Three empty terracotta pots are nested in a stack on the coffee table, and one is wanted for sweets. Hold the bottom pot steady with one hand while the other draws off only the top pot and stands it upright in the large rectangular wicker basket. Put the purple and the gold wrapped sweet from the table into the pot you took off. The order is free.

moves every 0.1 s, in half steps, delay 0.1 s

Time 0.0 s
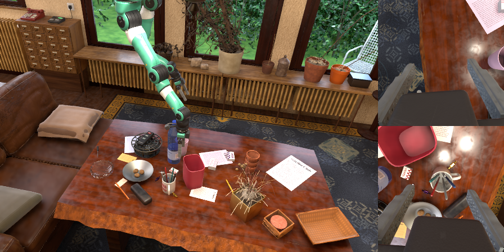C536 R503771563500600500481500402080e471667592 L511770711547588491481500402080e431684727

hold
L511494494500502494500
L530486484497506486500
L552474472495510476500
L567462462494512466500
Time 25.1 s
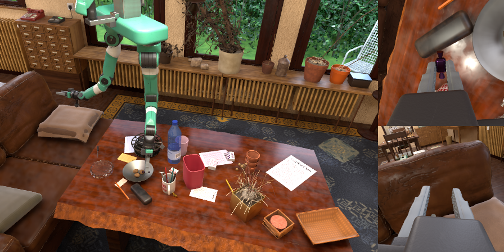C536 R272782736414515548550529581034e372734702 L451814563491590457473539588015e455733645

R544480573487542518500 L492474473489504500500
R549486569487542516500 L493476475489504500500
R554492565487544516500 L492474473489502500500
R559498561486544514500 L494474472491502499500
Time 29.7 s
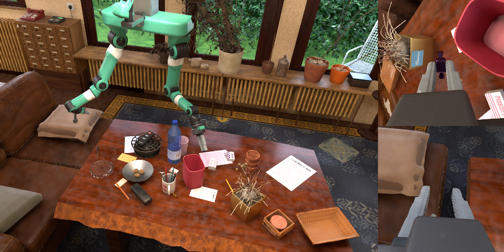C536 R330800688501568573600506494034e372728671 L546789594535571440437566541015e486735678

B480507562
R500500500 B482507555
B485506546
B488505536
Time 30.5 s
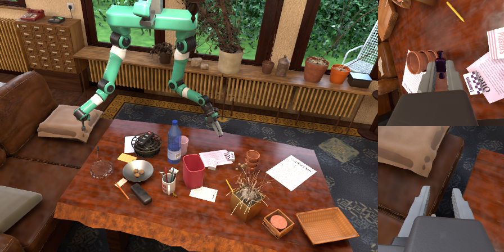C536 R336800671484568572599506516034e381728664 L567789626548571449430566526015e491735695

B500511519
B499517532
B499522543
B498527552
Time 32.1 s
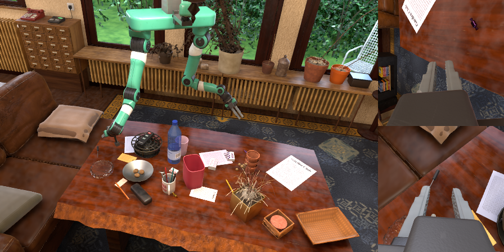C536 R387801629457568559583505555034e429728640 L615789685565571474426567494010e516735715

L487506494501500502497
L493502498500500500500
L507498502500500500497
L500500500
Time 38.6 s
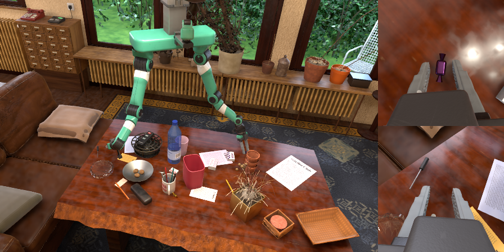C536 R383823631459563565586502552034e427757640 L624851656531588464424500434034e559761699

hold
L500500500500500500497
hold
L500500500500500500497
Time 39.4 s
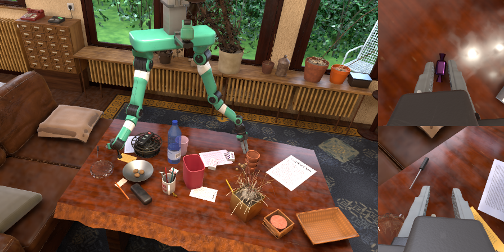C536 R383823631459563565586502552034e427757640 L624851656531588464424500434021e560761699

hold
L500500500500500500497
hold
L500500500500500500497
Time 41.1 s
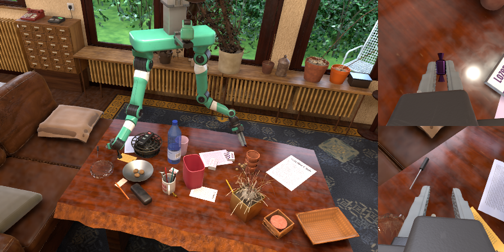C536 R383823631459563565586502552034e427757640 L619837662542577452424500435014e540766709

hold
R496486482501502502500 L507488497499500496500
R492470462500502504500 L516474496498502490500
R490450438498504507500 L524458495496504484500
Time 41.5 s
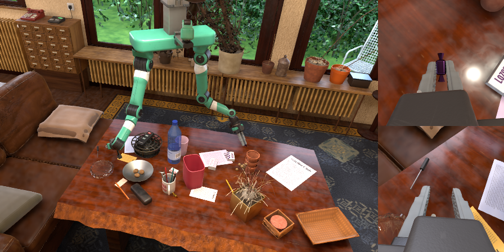C536 R382821628459563566586503551034e427755637 L620835662543576451424501435014e540766709

R487436426498506507500 L526448497497504482500
R489426425498506507500 L527442498497504480500
R490424427498506507500 L525444497497504482500
R494434443498504507500 L521454499496504484500
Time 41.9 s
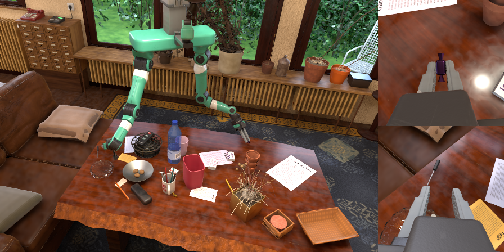C536 R380811617458562566587507548034e424749628 L625827661550570449423508437014e538766709

R497450456498504505500 L516462498498502488500
R498470477 L510478498
L504490500499500496500
hold
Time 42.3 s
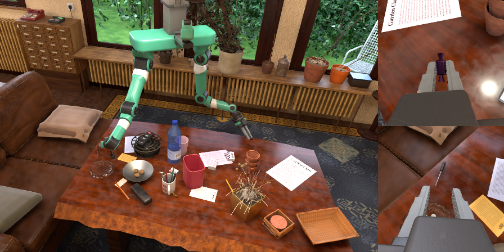C536 R380802610458562566588510546034e423741620 L627821661553566447423513438014e537766710

R500500500
hold
hold
B500501501
B500505509
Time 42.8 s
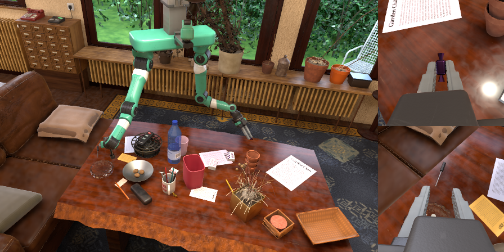C536 R380802609458562566588510546034e423741620 L627821661554565447423513438014e537766710

B499513524
B498523541
B497531554
B496536563
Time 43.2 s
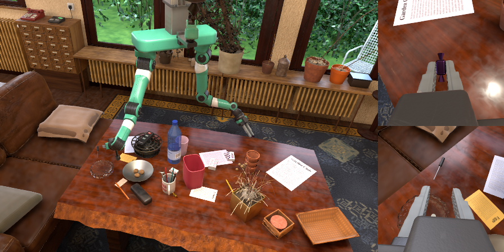C536 R393802604452562563584510554034e439741617 L635821676558565452429512431014e543766719

B496538568
B496538567
B497534561
B497528551
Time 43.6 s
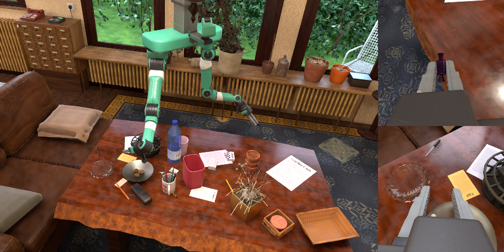C536 R427802595441561552571510569034e469741617 L650821714566565464443513419014e550766738

B498520538
B499511521
B502504506
B510502499
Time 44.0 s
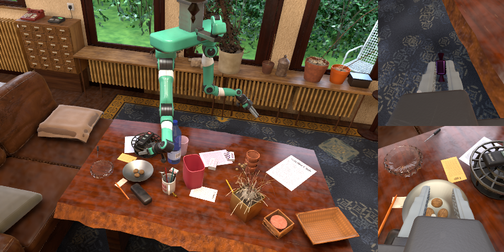C536 R444802594436561546564510576034e480741619 L654821734570565470451513413014e552766745

B522505499
R506500498500500500500 B535509500
B545511500
B553513500
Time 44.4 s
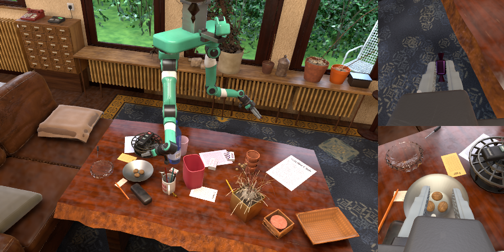C536 R452802588436561546565510576034e491741611 L663821727570565470451513414014e564766737

R501500497 B558515500
B562516501
B564516501
B563515500
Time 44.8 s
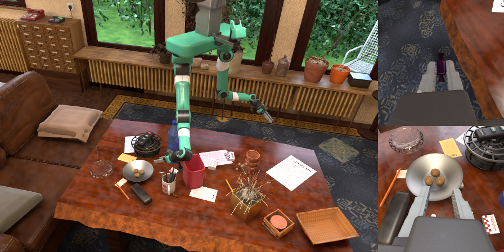C536 R475802573436561546564510576034e514741597 L685821713570565470451513413014e586766723

B559514500
B553513500
B546512500
B537510500
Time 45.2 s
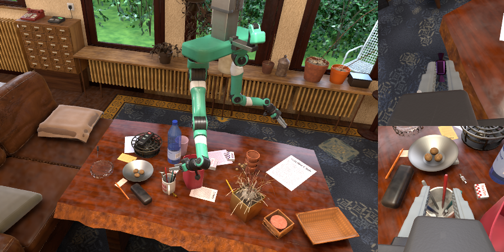C536 R496802559436561546564510576034e534741583 L707821698570565470451513413014e607766710

B526507500
B514503500
B507499500
B512492501
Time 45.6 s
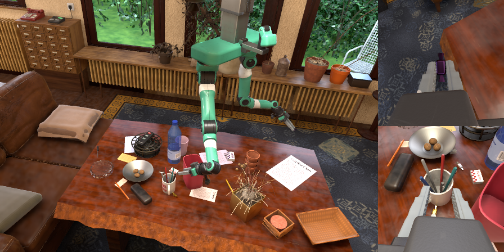C536 R505802554436561546564510576034e541741579 L716821693570565470451513413014e613766705

B524483501
B537476500
B544472500
B546471500
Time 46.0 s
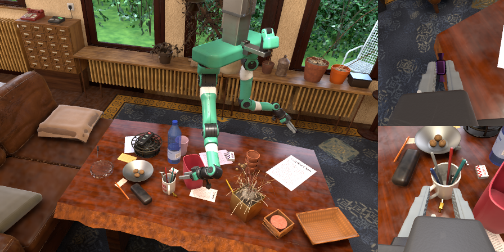C536 R507802540436561546564511576034e544741563 L717821680570565470451512413014e616766689

B541474501
B531480500
B517489500
R498502507
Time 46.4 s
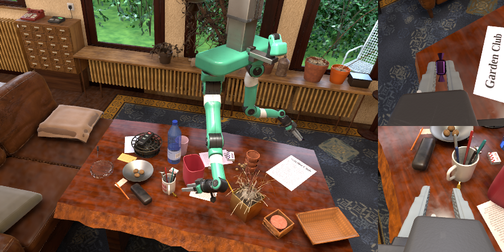C536 R511802521436561546564511576034e547741546 L721821661570565470452512413014e619766673

hold
hold
hold
hold
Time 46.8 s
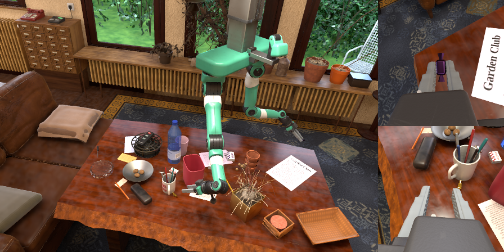C536 R510802522436561546564510576034e547741547 L721821661570565471452513413014e619766673

hold
R492522512500500496500
R482546526499500492500
R472574546498500488500
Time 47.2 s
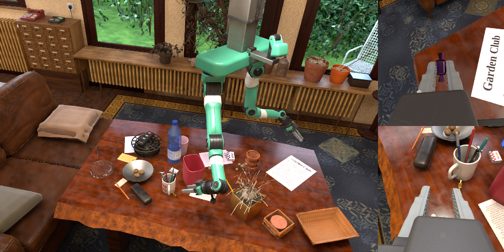C536 R510804522437562546564510576034e546742548 L721821661570565471452513413014e619766673

R468590559497498486500
R468596569496498484500
R472598574497498482500
R475592577495498481500
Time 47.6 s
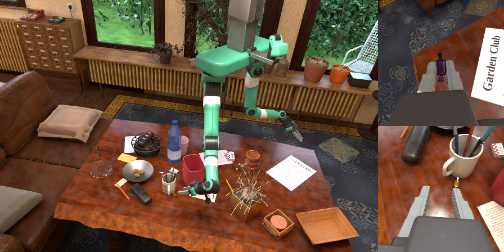C536 R504820533442568545565505576034e541753560 L721821661570565471452513413014e619766673

R480586578494498483500
R487570569494500485500
R492552554496500489500
R496528529
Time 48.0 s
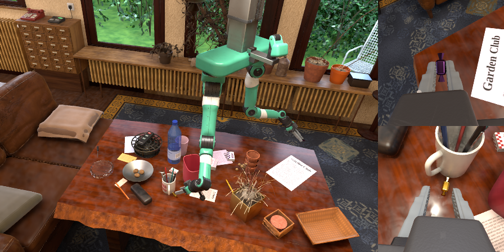C536 R501835547449575542565500576034e539760573 L721821661570565471452513413014e619766673

R499512513
hold
hold
hold
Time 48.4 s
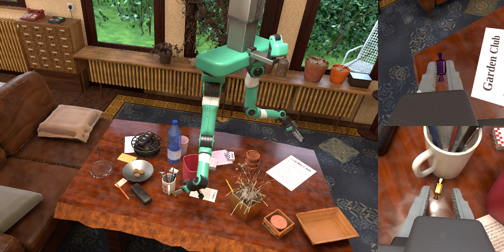C536 R501837549451576542564500576034e539761575 L721821661570565471452513413014e619766673

R494514502496500495500
R488530507490500489500
R483542511486500486500
R481544511486500484500
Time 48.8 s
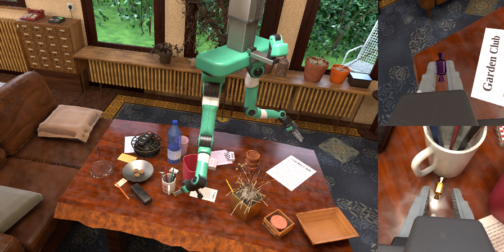C536 R499842550455581538565500576034e537762577 L721821661570565471452513413014e619766673

R484540508488500485500
R488532507489500487500
R490526508490500489500
R492522507490500491500
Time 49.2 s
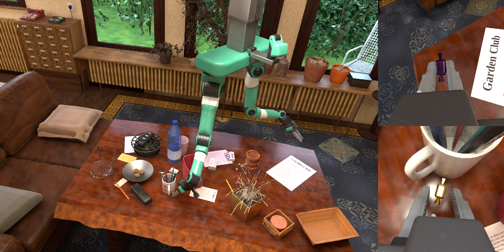C536 R496847552461586533565500576034e535762579 L721821661570565471452513413014e619766673

R494518507
R495512504
hold
hold
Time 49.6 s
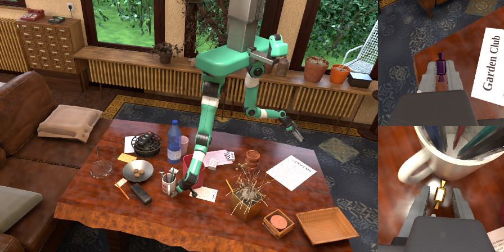C536 R495850553464588530565500576034e534763581 L721821661570565471452513413014e619766673

hold
R500500500500500500497
R500500500500500500496
hold
R500500500500500500497
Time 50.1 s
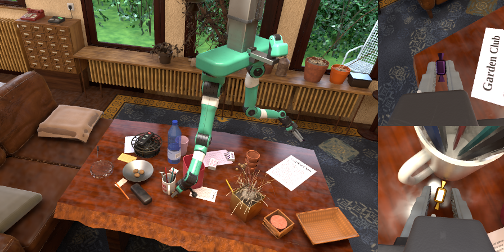C536 R495850553464588530565500576030e534763581 L721821661570565471452513413014e619766673

hold
R500500500500500500497
hold
R500500500500500500497
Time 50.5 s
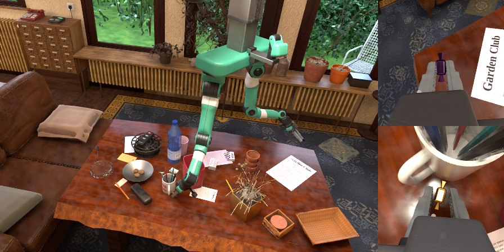C536 R495850553464588530565500576024e534763581 L721821661570565471452513413014e619766673

hold
R500500500500500500497
hold
R500500500500500500497
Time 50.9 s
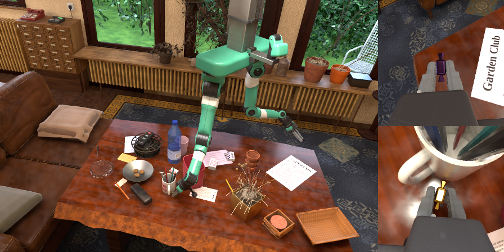C536 R495850553464588530565500576018e534763581 L721821661570565471452513413014e619766673

hold
R500500500500500500497
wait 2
R503492497503500501500
R510478492507500508500
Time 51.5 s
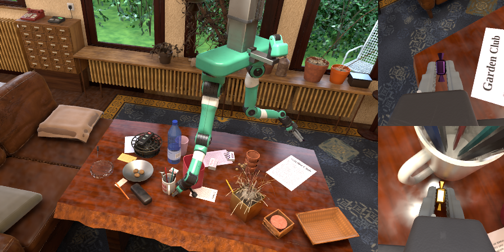C536 R495850553464588530565500576014e534763581 L721821661570565471452513413014e619766673

R516462486511500513500
R521450482515500518500
R521446482516500520500
R519448482515500518500
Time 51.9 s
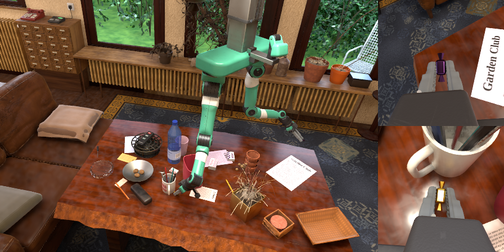C536 R498843550457583536565500576014e536762579 L721821661570565471452513413014e619766673

R515462488511500513500
R509478495
hold
hold
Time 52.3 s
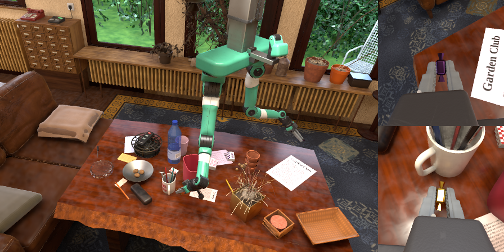C536 R501837548451577541564501577014e538761575 L721821661570565471452513413014e619766673

hold
hold
R508494486497498503500
R517486477493496505500
R515486477
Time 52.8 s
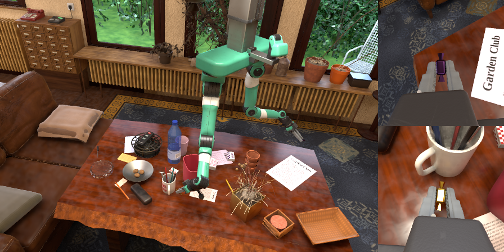C536 R502836546449577539564503577014e539761574 L721821661570565471452513413014e619766673

R508494488496498501500
hold
R500500500
hold
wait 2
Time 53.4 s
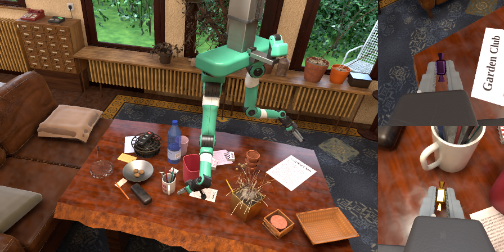C536 R503835545449577537563504578014e540761575 L721821661570565471452513413014e619766673

hold
R500496500 L500496500
R500488500e501488502 L500488500e500488500
R500476500e500474500 L500476500e500474500
R500460500e500460500 L500462500e500460500
R500448500e500456504 L500448500e500454500
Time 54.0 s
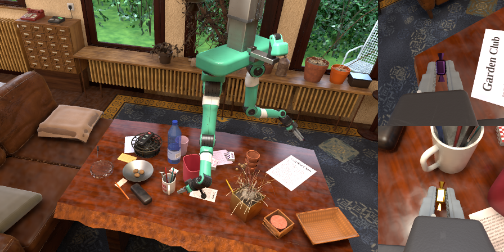C536 R503833545449577537563504578014e540759575 L721819661570565471452513413014e619765673

R500442500e500454506 L500442500e498452501
R500442500e500454506 L500442500e497452499
R500450500e501452502 L500450500e500452500
R500452500e500452500 L500452500e500452500
